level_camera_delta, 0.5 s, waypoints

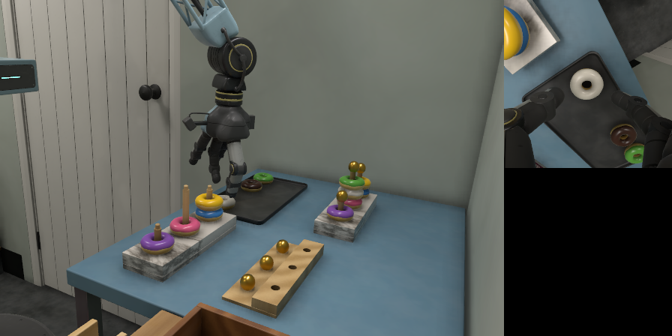R -50 297 893, -3 100 3, -46 -4 89, 63, tips 0 -44 175, 30 125 157, 0 42 178, -30 125 157. Camera 367, 1 28 96, 100 -5 0

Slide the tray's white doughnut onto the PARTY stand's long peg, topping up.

R501532500500500499501t500501500i500500500m500499500r500501500
